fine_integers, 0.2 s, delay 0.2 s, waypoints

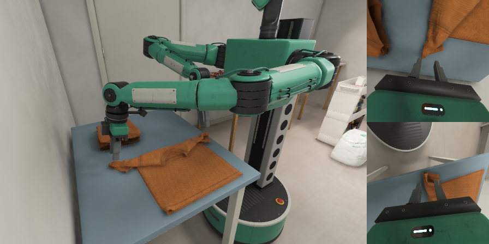R 385 -3 69, 2 26 -96, 1 96 26, 33. L 780 11 65, 22 0 -98, 1 100 0, 33. Base. Camera 845 564 433, -47 -76 -44, -85 52 0
38482,-344,6897,133,30995,4142,3332,77961,1084,6465,80,29245,31,3323,0,0,0

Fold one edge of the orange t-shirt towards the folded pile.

42281,2016,6897,69,30924,3354,3332,74553,3180,7465,97,30461,73,3323,4,48,0
